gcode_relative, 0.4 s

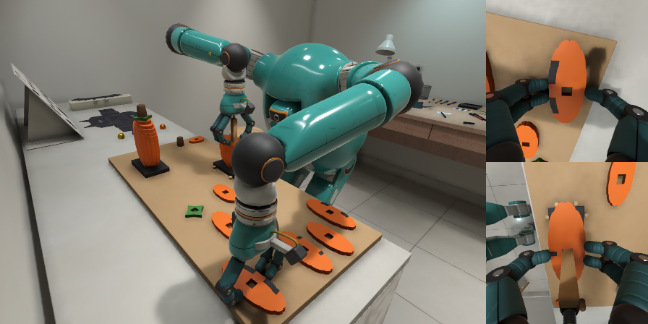R 399 44 909, 0 0 -100, 100 0 0, 44, tips 0 -31 130, 12 30 131, -12 30 131. L 639 402 821, 1 0 -100, 99 13 1, 50, tips 0 34 132, 12 -33 132, -12 -33 132. Base. Camera 853 632 1206, -57 -69 -44, -77 63 1

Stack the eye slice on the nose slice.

T1 G91 G1 X-0.7 Y-2.0 Z6.5 A0.1 B0.3 C0.4 S50.8
T1 M100 (thumb) 0.0 -10.9 3.8
T1 M100 (index) 0.0 9.5 4.8
T1 M100 (middle) 0.0 10.4 4.8
T2 G91 G1 X0.0 Y0.0 Z0.0 A0.0 B0.0 C0.0 S45.1
T2 M100 (thumb) 0.0 0.3 1.6
T2 M100 (index) 0.0 -0.5 0.6
T2 M100 (middle) 0.0 -0.2 0.5
